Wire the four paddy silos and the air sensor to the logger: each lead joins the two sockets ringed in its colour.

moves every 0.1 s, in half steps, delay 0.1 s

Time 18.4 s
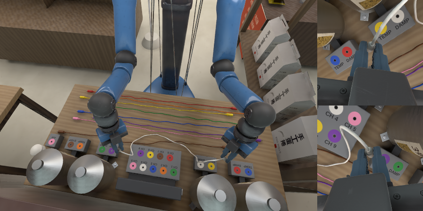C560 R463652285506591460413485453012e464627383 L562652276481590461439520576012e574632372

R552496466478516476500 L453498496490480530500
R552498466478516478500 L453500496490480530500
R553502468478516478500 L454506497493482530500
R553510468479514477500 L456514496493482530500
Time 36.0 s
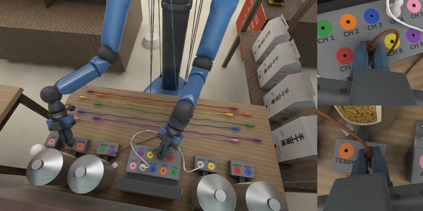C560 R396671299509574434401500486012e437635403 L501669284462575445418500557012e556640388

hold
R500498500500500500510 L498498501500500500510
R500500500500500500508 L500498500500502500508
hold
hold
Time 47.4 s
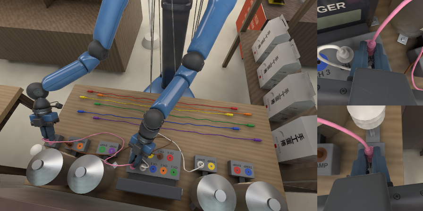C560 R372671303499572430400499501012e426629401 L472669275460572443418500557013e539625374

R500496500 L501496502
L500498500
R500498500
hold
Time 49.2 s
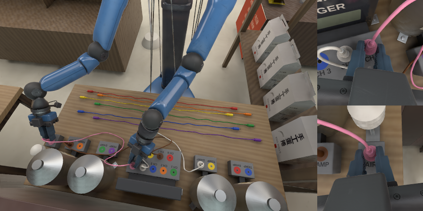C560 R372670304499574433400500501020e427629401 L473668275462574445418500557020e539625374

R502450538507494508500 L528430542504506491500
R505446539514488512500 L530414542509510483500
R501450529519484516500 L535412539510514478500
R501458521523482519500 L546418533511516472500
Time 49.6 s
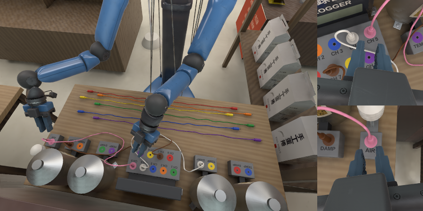C560 R372658313497580440401491492020e428631403 L480649285467581451423507563020e541628377

R502460515523480519500 L569442526513516471500
R504460514523480519500 L590466521513516471500
R506458517523480519500 L601486516513516471500
R510460520523482519500 L606496513511516472500
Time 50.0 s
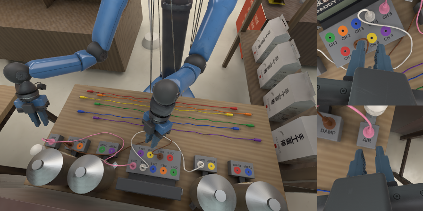C560 R373651316494588453405481477020e427628400 L495641290479589461432515572020e542627375

R517466520523482519500 L607504510511516472500
R525472522523482519500 L604508510511516472500
R530480522522480517500 L605508511504516472500
R537488522522480517500 L606508513498516473500
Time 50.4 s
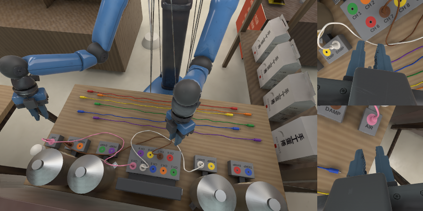C560 R378643321486594469414473458020e429626395 L521642293495595469447524581020e551629373

R541494522523482519500 L606506513492514472500
R543500521523482519500 L604506514491514470500
R542504519521482520500 L602508513496516467500
R541508517518482522500 L598508511500514465500
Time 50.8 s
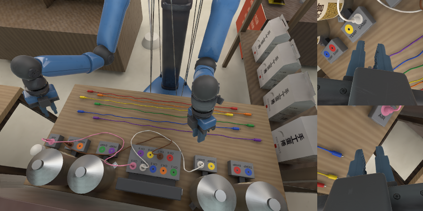C560 R386643325476595480424469443020e435628394 L542644295510593464461537585020e556634378

R541512517518482522500 L595508510503512463500
R541514517519480524500 L592508510507512465500
R540516516521480523500 L593508511513512467500
R540518516521482520500 L593508511515510467500
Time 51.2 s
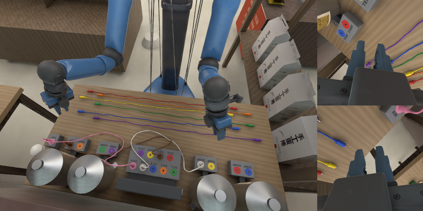C560 R395645329462592489439466428020e444634396 L563646297530589466481541589020e561638382

R540520516523484519500 L594508509518508468500
R537522515525484518500 L597508509522508470500
R536526513525484515500 L598508511525508476500
R533532513525484515500 L600508510528506476500
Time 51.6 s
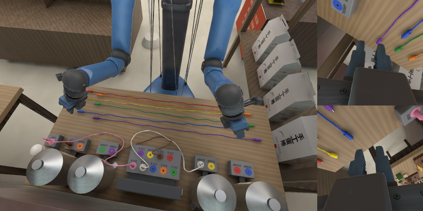C560 R404650332450587500454473415020e453637399 L584648300548585476496529596020e566638382

R531534512525482515500 L601514509526506477500
R528538511525482515500 L600526510524508478500
R522540510522482517500 L591544511519512477500
R518544510523482519500 L581562510513514476500
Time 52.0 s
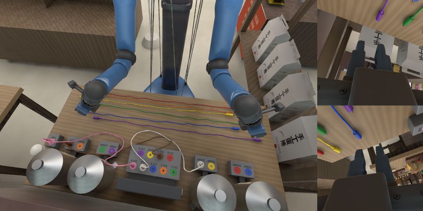C560 R411660335438578509470487405020e460641403 L609654302562577489506508599020e573639382

R517546509523482519500 L562578509509514476500
R517548509519482516500 L542582507507512477500
R517548509513488511500 L526568505505508485500
R514542508506494506500 L517548501501504495500
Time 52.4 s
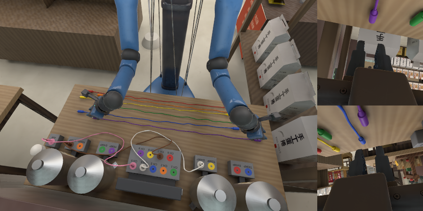C560 R414669337428569512483499402020e464643407 L619669303572568489515500599020e575642388

R509524504502498503500 L509526499499502498500
hold
L498500501
hold
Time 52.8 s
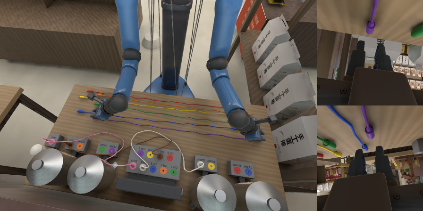C560 R416673337426567512484500401020e465644409 L621674303573567488516500599020e575643390

hold
R500500500
hold
R500502500
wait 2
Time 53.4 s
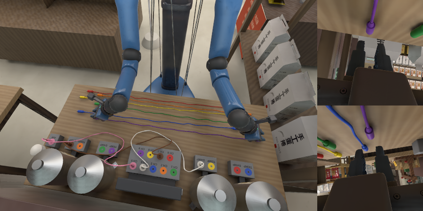C560 R416674337427567512484500401020e465644409 L621674303573567488516500599020e575643390

hold
R498520497 L500520496500498500500
R498540492 L498540492500494500500
R499540494 L499538494
R498528497 L499528498
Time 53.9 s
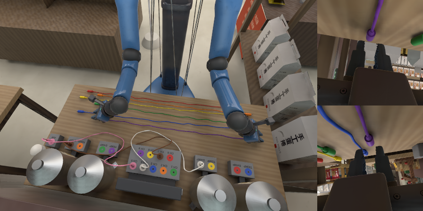C560 R415679336427567512484500401020e465644409 L621679302574567490514500599020e575642388

R500514500 L500514500
R501504502
hold
R501500502500500500480 L500500500500500500480
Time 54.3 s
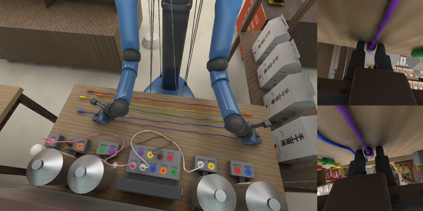C560 R415682336427567512484500401020e465644409 L621682302574567490514500599020e575642388

hold
R500500500
hold
hold
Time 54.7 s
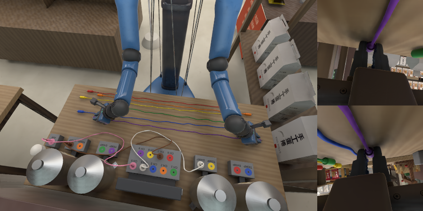C560 R415682336427567512484500401012e465644409 L621682302574567490514500599012e575642388

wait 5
L500502500
hold
hold
R504478495498502497500 L495474499499498503500
R505454490496504493500 L485444498497496507500
R506444487490508487500 L477420497494492513500
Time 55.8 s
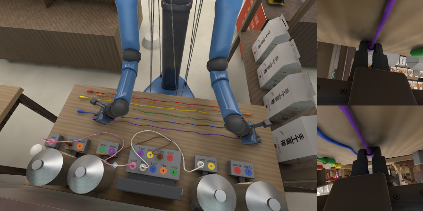C560 R416680336427568512483499401012e465644408 L620680302573567490513500599012e575642388

R507444489484512482500 L473408498491488520500
R507444489481514481500 L466404495491488524500
R506446487481516481500 L456410494489486525500
R508448486479514480500 L439424492484488524500
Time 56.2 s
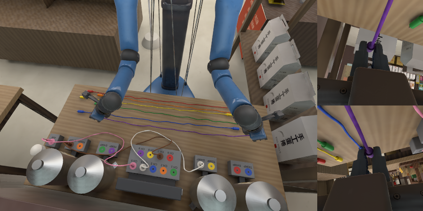C560 R417668333437577509475491404012e463642404 L614661301564576490505508600012e575640383

R510452485477512481500 L422438491480490521500
R510454485475510485500 L413458492476492519500
R511458484472508489500 L409474492472494519500
R515462482472508489500 L407488493473494521500
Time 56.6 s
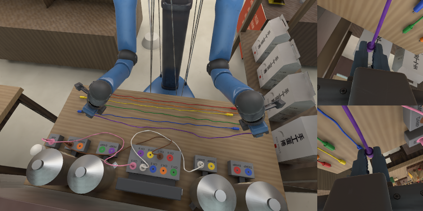C560 R420656329450586498463477410012e461640401 L595646299550584481494526597012e570638380

R517464478473508486500 L408492490475494524500
R519468474474508483500 L409494489479492527500
R520472471475510482500 L412496490483492529500
R519476470479510480500 L413494492486492532500
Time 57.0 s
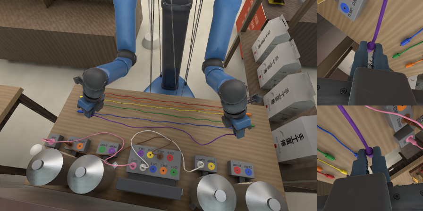C560 R424648324459590483454463419012e459639399 L575645297536588468482540590012e565638381

R519480470479510477500 L413492492489490532500
R521482469483512475500 L412494490492488533500
R523484468486512473500 L412494490495488534500
R523490465489512474500 L409494489499488533500
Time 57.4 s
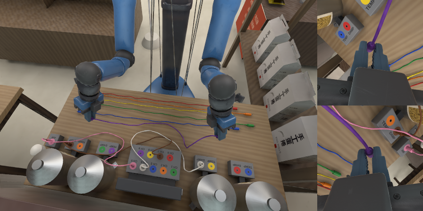C560 R428644316473592473440462429012e457636395 L555643295516591463465541584012e561636379

R523492465491512473500 L406494487504488533500
R525492464494514471500 L401494487509486530500
R524492462496514470500 L401494487509486527500
R525494459493514474500 L402494489505486527500
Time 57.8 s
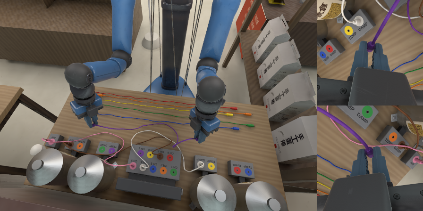C560 R434642308490595469426472438012e454631390 L534642293498594467448527581012e555631374

R526494458490514476500 L402494489499486526500
R529496459485514476500 L402494489492486526500
R527502463481514476500 L400492490489486528500
R526510466480514479500 L402494492489486528500
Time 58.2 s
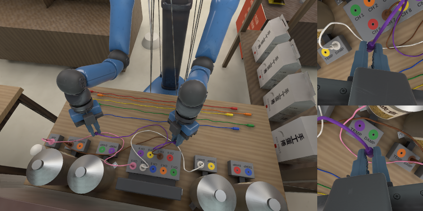C560 R439642300503593463417482447012e453629387 L514641290485593466437518575012e550629373

R524516467482516478500 L402496492488486526500
R520528471482516478500 L403506491488484526500
R515536479480514479500 L408518490486484527500
R509544488480514479500 L426544493487486524500
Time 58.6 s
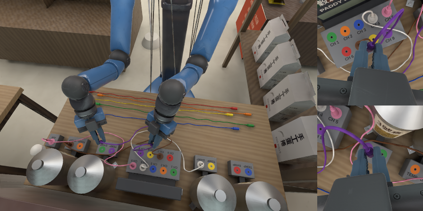C560 R444646293513586450409490460012e454632391 L492641288472585456425509566012e544628376

R502550496480514479500 L447570497488488523500
R501560502486510485500 L474580499490492518500
R499566503490506492500 L496578500495494510500
R500554500495504496500 L504560500
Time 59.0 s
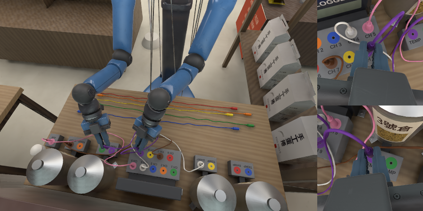C560 R445659291519575437405499470012e455640402 L479656287462575446419501558012e545634384

R500534500 L504536500498500501500
R500516500 L502514499
L501504502
L501500502
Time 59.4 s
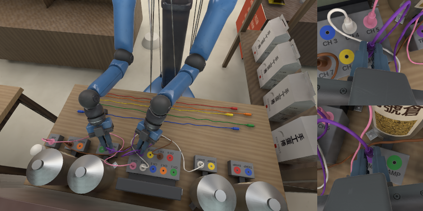C560 R445666291519574436404500472012e456641404 L480663287461574445418500557012e546635385

R501498502
hold
hold
R500512500 L500510500
R502524499 L500522500
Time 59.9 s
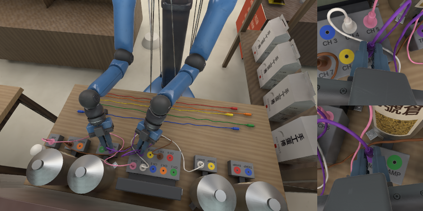C560 R445666291519574436404500471012e456641404 L480664287462574445418500558012e546635385

R503526501 L500526500
R501524502 L500524500
R499534503 L501536502
R499546503 L501548502
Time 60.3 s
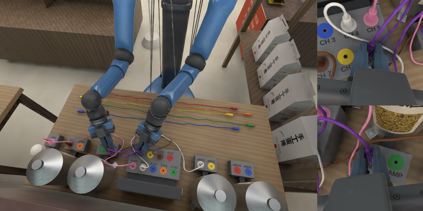C560 R445670291519573435404499472012e456641405 L480667287461573444418500557012e546636385

R500546500 L503548501
R500534500 L502534499
R500516500 L502514499
R500498500 L502498499
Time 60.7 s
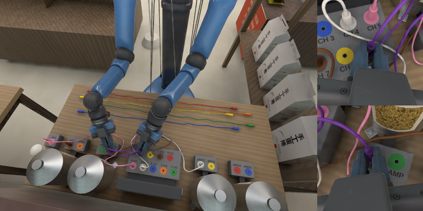C560 R445672291519572433404499472012e456641405 L480669287460572443418500558012e546636386

R500496500 L502496499
hold
R500498500
hold
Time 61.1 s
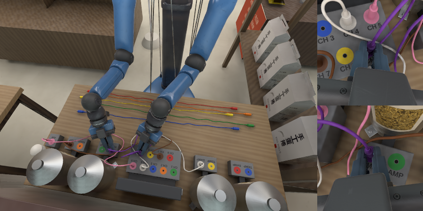C560 R445672291519574436404500471012e456641404 L480669287461574445418500558012e546636385

hold
hold
R500498500500500500510 L500498500500500500510
R500500500500500500508 L500498500500500500508
hold
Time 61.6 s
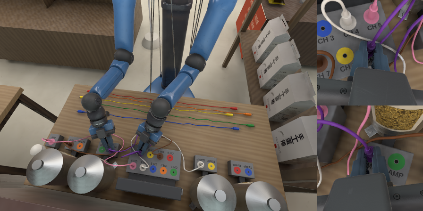C560 R445672291519574436404500471012e456641404 L480669287461574446418500558012e546636385

L500500500
hold
R500496504 L503496505
R496480516 L512478516
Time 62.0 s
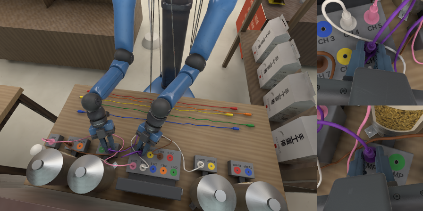C560 R445671291519574436404500471020e456641404 L480669287461574445418500558020e546636385

R491464531501498502500 L520458530501502497500
R489448539507494508500 L527436540504506488500
R490438541512490516500 L529420543509510480500
R490438534517486520500 L530414538511514475500
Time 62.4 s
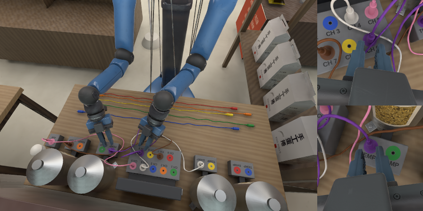C560 R443662298518577439405497468020e455642406 L485658294464578448420503560020e547637387

R492444526521484523500 L536422532513516471500
R493446523521484523500 L553442526515518470500
R491448524521484523500 L576462524514518468500
R484452528519484524500 L591480522512516469500
